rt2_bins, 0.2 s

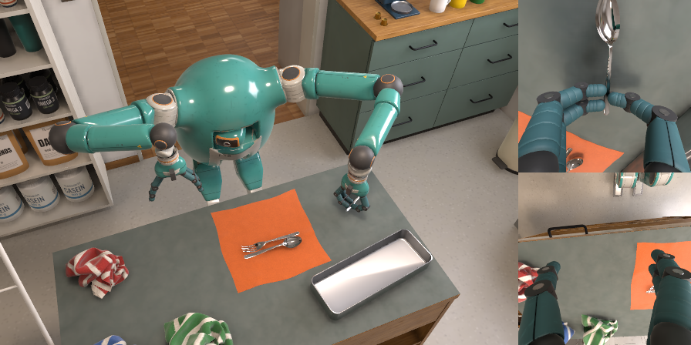R 360 -252 1006, 0 0 -100, 0 100 0, 126, tips 0 -75 146, 12 74 147, -12 74 147. L 507 280 888, 0 0 -100, 85 52 0, 2, tips 0 13 130, 12 -6 130, -12 -6 130. Base. Camera 1274 -280 2101, -62 20 -76, 32 95 -1

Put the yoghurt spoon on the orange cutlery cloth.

0 128 128 128 128 128 128 0 128 128 128 128 128 128 128 128 128 128 128 132 128 128 128 255 128 128 128 128 128 128 128 128 128 128 128 128
